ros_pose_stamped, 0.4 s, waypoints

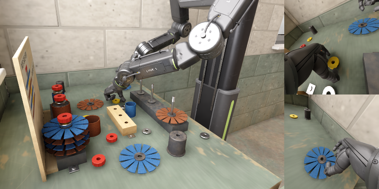R 298 -300 45, 27 18 -94, 56 -83 0, 26, tips 13 12 90, 13 66 92, 5 36 62, -8 34 55, -18 33 50. L 406 -118 5, -21 -15 -97, -60 80 0, 30, tips 13 -10 91, 13 -69 92, 5 -37 62, -8 -34 55, -18 -33 50. Base. Camera 658 595 358, -44 -81 -39, -88 46 4
right_pose: {position: {x: 0.2977, y: -0.2998, z: 0.0453}, orientation: {x: -0.943, y: -0.287, z: -0.159, w: 0.049}}
right_gripper: {position: 0.0259}
right_thumb: {thumb_x: 0.0133, thumb_y: 0.0125, thumb_z: 0.0902}
right_index: {index_x: 0.0131, index_y: 0.0657, index_z: 0.0919}
right_middle: {middle_x: 0.0051, middle_y: 0.0362, middle_z: 0.0623}
right_ring: {ring_x: -0.0083, ring_y: 0.0340, ring_z: 0.0554}
right_little: {little_x: -0.0183, little_y: 0.0334, little_z: 0.0500}
left_pose: {position: {x: 0.4061, y: -0.1175, z: 0.0050}, orientation: {x: 0.314, y: -0.941, z: 0.039, w: 0.124}}
left_gripper: {position: 0.0299}
left_thumb: {thumb_x: 0.0132, thumb_y: -0.0102, thumb_z: 0.0910}
left_index: {index_x: 0.0131, index_y: -0.0686, index_z: 0.0916}
left_middle: {middle_x: 0.0052, middle_y: -0.0368, middle_z: 0.0623}
left_ring: {ring_x: -0.0081, ring_y: -0.0335, ring_z: 0.0551}
left_little: {little_x: -0.0181, little_y: -0.0327, little_z: 0.0497}
base: {forward: 0.0000, left: 0.0000, turn_left: 0.000}

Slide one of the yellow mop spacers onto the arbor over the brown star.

right_gripper: {position: 0.0265}
right_middle: {middle_x: 0.0051, middle_y: 0.0362, middle_z: 0.0624}
right_ring: {ring_x: -0.0083, ring_y: 0.0341, ring_z: 0.0549}
right_little: {little_x: -0.0182, little_y: 0.0334, little_z: 0.0501}
left_pose: {position: {x: 0.4036, y: -0.1185, z: -0.0037}, orientation: {x: 0.314, y: -0.941, z: 0.039, w: 0.123}}
left_gripper: {position: 0.0300}
left_thumb: {thumb_x: 0.0131, thumb_y: -0.0100, thumb_z: 0.0909}
left_index: {index_x: 0.0130, index_y: -0.0686, index_z: 0.0918}
left_middle: {middle_x: 0.0052, middle_y: -0.0368, middle_z: 0.0624}
left_ring: {ring_x: -0.0081, ring_y: -0.0336, ring_z: 0.0551}
left_little: {little_x: -0.0180, little_y: -0.0328, little_z: 0.0498}
